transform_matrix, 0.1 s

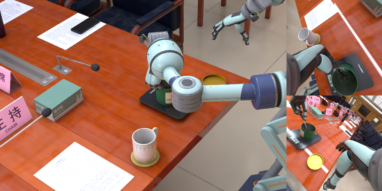R 465 -73 965, -1 0 -100, 97 26 -1, 96, tips 15 -21 117, 21 115 119, 4 116 120, -13 115 117. L 589 254 889, 5 -51 -86, 11 -85 52, 0, tips 17 -41 123, 17 -52 125, 7 -45 63, -10 -44 56. Camera -331 1417 2041, 51 -59 -63, -78 -62 -5
right matrix: -0.257 0.966 -0.009 0.465 0.966 0.257 -0.005 -0.073 -0.002 -0.010 -1.000 0.965; gripper: 0.096; thumb: 0.015 -0.021 0.117; index: 0.021 0.115 0.119; middle: 0.004 0.116 0.120; ring: -0.013 0.115 0.117
left matrix: 0.992 0.113 0.049 0.589 0.122 -0.850 -0.513 0.254 -0.016 0.515 -0.857 0.889; gripper: 0.000; thumb: 0.017 -0.041 0.123; index: 0.017 -0.052 0.125; middle: 0.007 -0.045 0.063; ring: -0.010 -0.044 0.056

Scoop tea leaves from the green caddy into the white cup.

right matrix: -0.257 0.966 -0.010 0.465 0.967 0.257 -0.005 -0.073 -0.002 -0.010 -1.000 0.965; thumb: 0.015 -0.022 0.118; index: 0.021 0.116 0.119
left matrix: 0.992 0.114 0.047 0.588 0.121 -0.822 -0.556 0.245 -0.025 0.557 -0.830 0.885; thumb: 0.020 -0.058 0.116; index: 0.020 -0.034 0.116
